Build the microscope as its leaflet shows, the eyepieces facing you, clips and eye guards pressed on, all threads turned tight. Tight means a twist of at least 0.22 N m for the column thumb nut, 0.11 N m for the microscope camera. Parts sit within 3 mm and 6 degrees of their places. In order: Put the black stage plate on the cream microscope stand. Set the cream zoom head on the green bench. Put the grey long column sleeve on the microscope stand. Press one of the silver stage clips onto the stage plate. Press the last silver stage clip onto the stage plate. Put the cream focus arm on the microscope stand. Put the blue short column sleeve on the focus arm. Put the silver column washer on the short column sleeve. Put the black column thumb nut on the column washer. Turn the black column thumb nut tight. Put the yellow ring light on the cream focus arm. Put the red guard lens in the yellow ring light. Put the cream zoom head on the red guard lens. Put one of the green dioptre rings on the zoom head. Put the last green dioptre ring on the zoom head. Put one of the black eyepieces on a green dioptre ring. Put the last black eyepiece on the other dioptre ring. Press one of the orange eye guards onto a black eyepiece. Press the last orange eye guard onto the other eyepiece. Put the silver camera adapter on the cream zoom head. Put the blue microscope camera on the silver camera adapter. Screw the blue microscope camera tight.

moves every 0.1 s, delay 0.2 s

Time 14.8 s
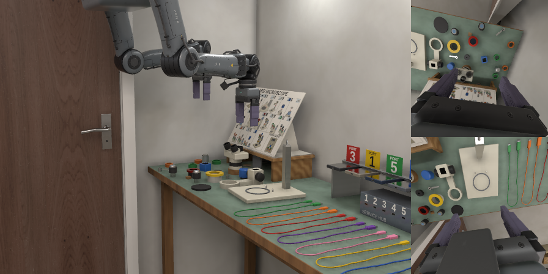C509 R543564720500600500542500409094e486506649 L500550813500600500458500591094e430507760

hold
R499498490500501500500 L497500493500503500500
R498496475500503500500 L492499483500508500500
R496496462500508500500 L488500476500513500500
R497495457500514500500 L488500477500516500500
R497494458500517500500 L489500478500517500500
R497495460500517500500 L490500479500517500500
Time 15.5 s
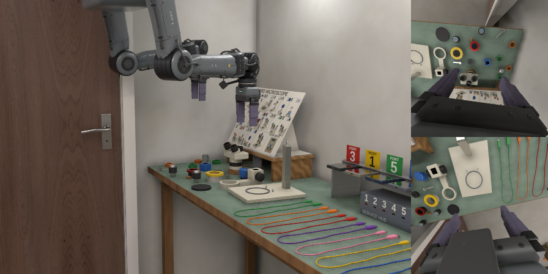C509 R542563707500600500533500406094e481508643 L497549806500600500472500596094e425508756

R496496460499517500500 L489500479500517500500
R497496460499518500500 L489500479500517500500
R498495461500518500500 L490500478500517500500
R497495461500518500500 L490500479500517500500
R497496461500518500500 L489501478500516501500
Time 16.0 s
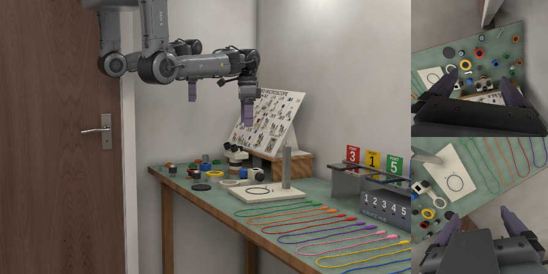C509 R540560685500600500500500400094e470510629 L491549794500600500505500600094e416510749

R497496461500517500500 L488501476499514501500
R497495461499518500500 L491501482499510500500
R497495461499518500500 L496501492
R497495461500518500500
R497496462500517500500 L500499500
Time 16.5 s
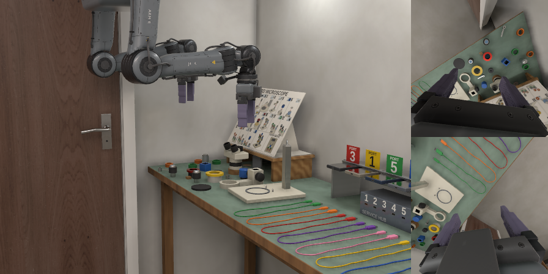C509 R538557663500600500466500406094e460509621 L485550783500600500529500596094e407509742

R497496461500517500500
R497495461500518500500
R497495460499518501500
R497495458499517501500
R497496459500513500500
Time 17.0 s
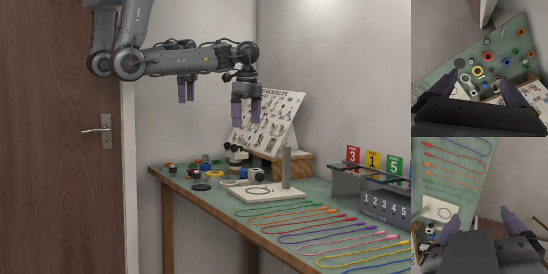C509 R536554641500600501436501423094e450507619 L485550783500600500529500596094e407509741

R497497462500508500500
R498498474499504500500
R499499489
hold
hold
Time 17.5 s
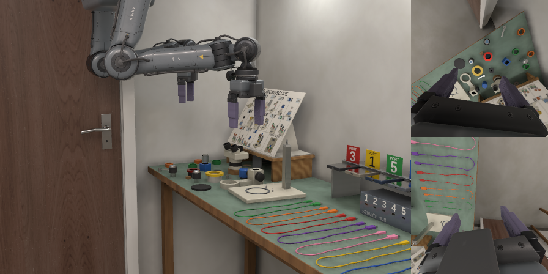C509 R535552623500600500424500436094e446507622 L485550783500600500529500596094e407509741

hold
B504499499
B514496496
B527491492
B540487489
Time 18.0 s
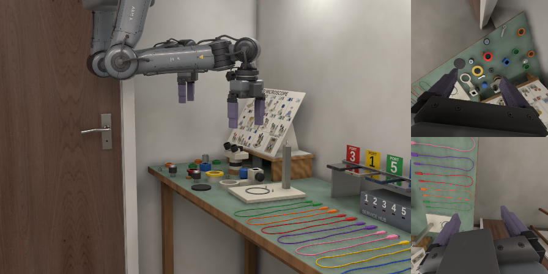C509 R535553623500600500423500436094e446506621 L486550783500600500529500596094e407509741

B549484486
B554482485
L501500500 B556481484
B553482485
B548484486
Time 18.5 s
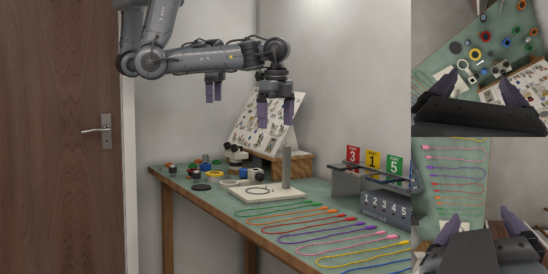C509 R559552620500600500420500439094e467506623 L518550783500600500534500594094e433509745

B539487489
B528491492
B514495496
hold
hold
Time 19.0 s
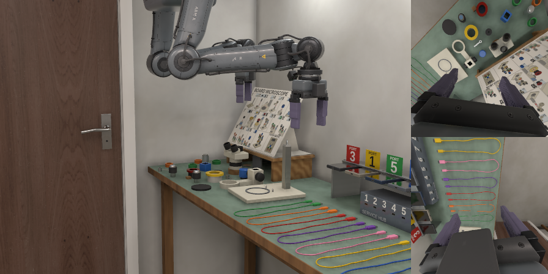C509 R580552617500600500418500443094e490507624 L546549782500600500538500593094e462509748

hold
hold
hold
hold
R500502500 L500502500
R500506500e500506500 L500506500e500506500
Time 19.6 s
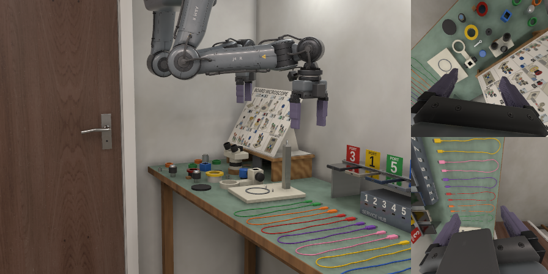C509 R579552617500600500418500443094e490506624 L545550782500600500538500593094e463509748

R500513500e500514499 L500513500e500514500
R500519500e500519500 L500519500e500519500
R500524500e500520502 L500524500e500520499
R500524500e500520502 L500524500e500520499
R500521500e500520500 L500521500e500520500
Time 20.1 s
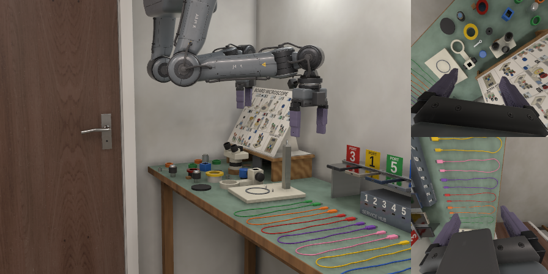C509 R579559617500600500418500443094e490512624 L545557782500600500538500593094e463514747

R500520500e500520500 L500521500e500520500
R500520500e500520500 L500521500e500520500
R500520500e500520500 L499520500e500520500
R500519500e500520500 L500519500e500520500
R500518500e500520499 L500518500e500520500
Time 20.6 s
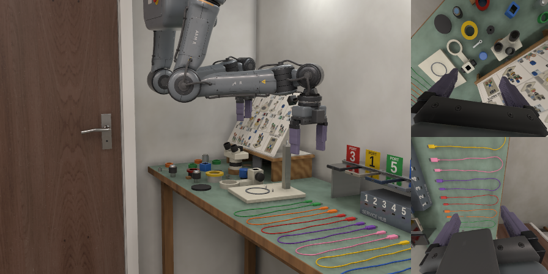C509 R579572617500600500418500443094e490523625 L545569782500600500538500593094e463526747

R500519500e500520499 L500518500e500520501
R500520500e500520500 L500520500e500520500
R500520500e500520500 L500520500e500520500
R500516500e500520499 L500516500e500520501
R500510500e500517498 L500510500e500517502
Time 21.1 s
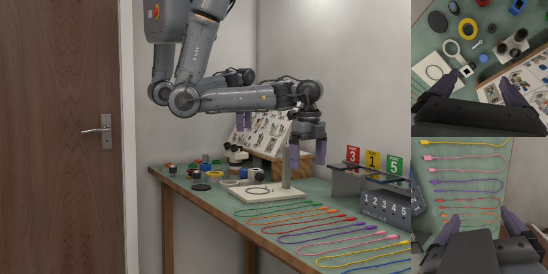C509 R579583617500600500418500443094e490534625 L545580782500600500538500593094e463537747

hold
R500501500
hold
hold
hold
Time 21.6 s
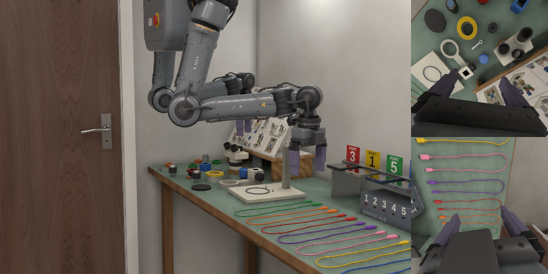C509 R579586617500600500418500443094e490540624 L545583782500600500538500593094e463543748

L486512489500501500500
L473523478500503500500
L465530472500504500500
L465530472500505500500
L466530472500506500500
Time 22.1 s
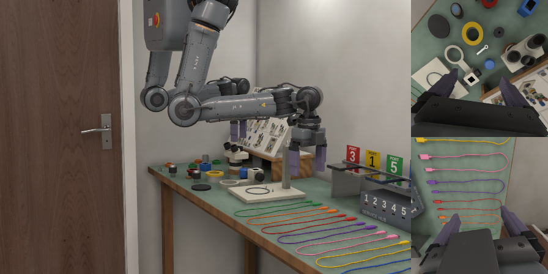C509 R579586617500600500418500443094e490540624 L537590775500600500541500591094e456542744

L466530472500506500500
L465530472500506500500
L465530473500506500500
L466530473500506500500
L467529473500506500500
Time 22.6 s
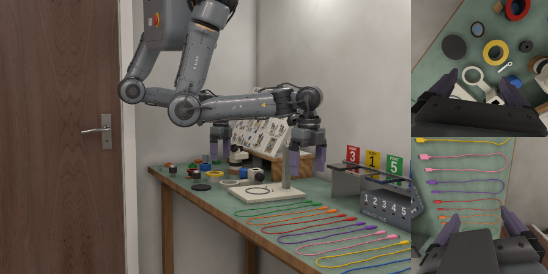C509 R579586617500600500418500443094e490540624 L518607760500600500550500586094e435534734

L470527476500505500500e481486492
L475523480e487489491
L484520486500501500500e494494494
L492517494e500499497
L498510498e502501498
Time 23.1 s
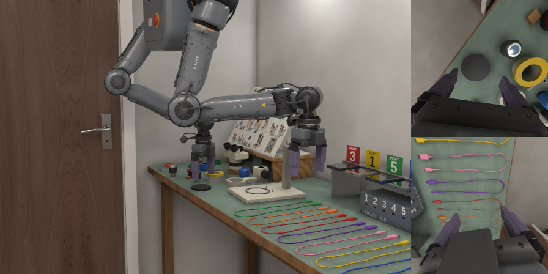C509 R579586617500600500418500443094e490540624 L502621747500600500557500582094e424526730

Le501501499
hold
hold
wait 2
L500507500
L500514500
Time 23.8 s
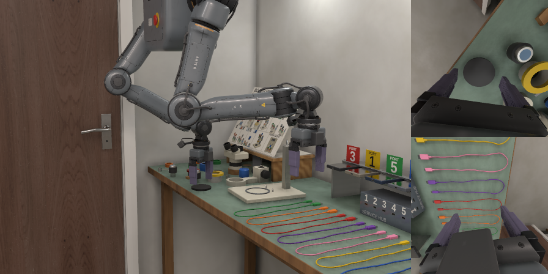C509 R579586617500600500418500443094e490540624 L501625746500600500558500582094e424526729

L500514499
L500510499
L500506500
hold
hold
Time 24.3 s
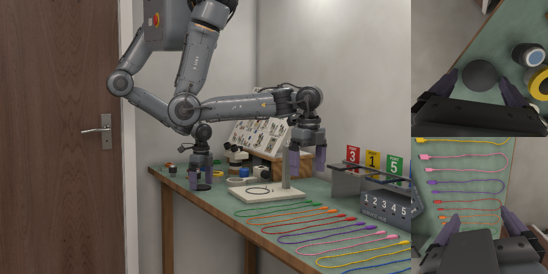C509 R579586617500600500418500443094e490540624 L500630746500600500558500582094e426528729

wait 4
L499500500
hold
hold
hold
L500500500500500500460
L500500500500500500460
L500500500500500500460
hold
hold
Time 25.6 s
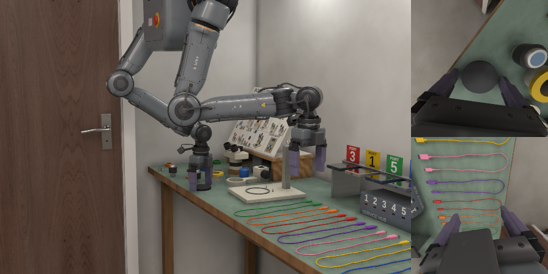C509 R579586617500600500418500443094e490540624 L500631746500600500558500582094e426528729

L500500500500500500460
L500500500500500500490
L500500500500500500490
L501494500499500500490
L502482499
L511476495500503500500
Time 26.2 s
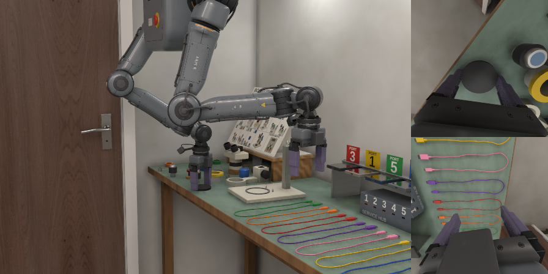C509 R579586617500600500418500443094e490540624 L500631746500600500558500582078e426528729

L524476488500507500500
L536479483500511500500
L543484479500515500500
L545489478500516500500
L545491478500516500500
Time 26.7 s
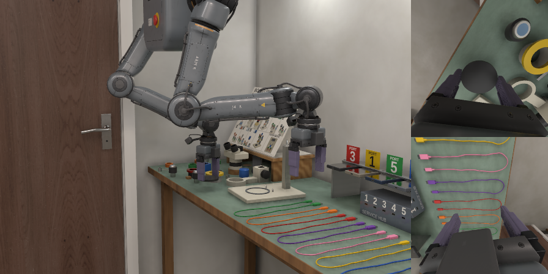C509 R579586617500600500418500443094e490540624 L510620741500600500565500576078e427530738

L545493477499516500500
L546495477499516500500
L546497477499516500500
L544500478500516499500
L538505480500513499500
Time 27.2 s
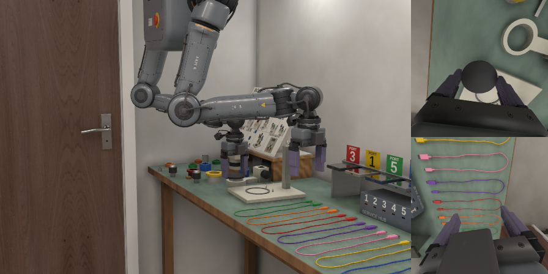C509 R579586617500600500418500443094e490540624 L535615729500600500585500552078e450541749

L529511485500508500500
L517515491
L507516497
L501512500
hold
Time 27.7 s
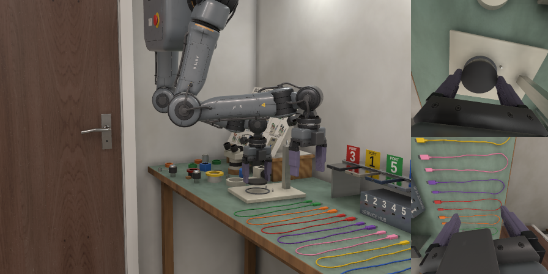C509 R579586617500600500418500443094e490540624 L553620719500600500594500534078e469544745

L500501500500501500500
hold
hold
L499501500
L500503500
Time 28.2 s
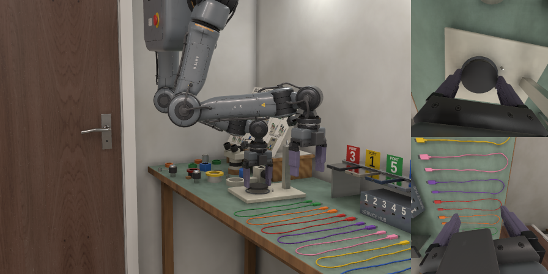C509 R579586617500600500418500443094e490540624 L553623719500600500594500533078e470544744

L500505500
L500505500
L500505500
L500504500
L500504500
